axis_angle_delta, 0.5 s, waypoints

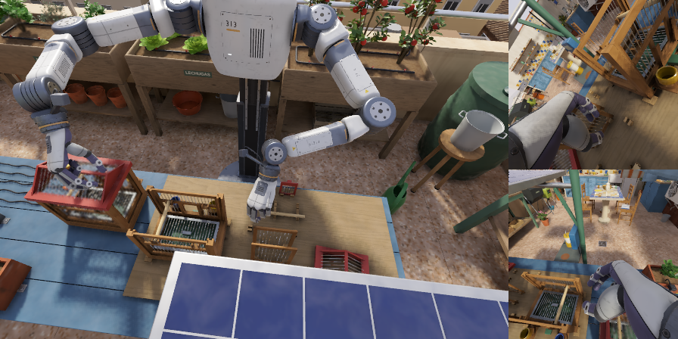R 628 -317 369, -3 56 -83, 98 -15 -14, 29, tips 15 25 125, 24 69 126, 6 69 125, -10 40 66, -21 39 59. L 556 116 156, 9 15 -98, -94 35 -3, 26, tips 15 -26 125, 24 -67 125, 6 -68 126, -10 -40 65, -22 -39 59. Base. Camera 939 132 923, -59 -6 -81, -14 99 3

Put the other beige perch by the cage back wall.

right position: 0.0 0.0 0.0; gripper: 2.9; thumb: 0.0 0.0 0.0; index: 0.0 0.0 -0.1; middle: 0.0 0.0 0.0; ring: 0.0 0.0 0.0; little: 0.0 0.0 0.0
left position: -6.8 10.2 -9.0; rotation: -0.11 0.09 0.99 22.6; gripper: 2.7; thumb: 0.0 0.0 0.0; index: 0.0 -0.1 0.1; middle: 0.0 0.0 0.0; ring: 0.0 0.0 0.0; little: 0.0 0.1 -0.1
base: 0.0 0.0 0.0
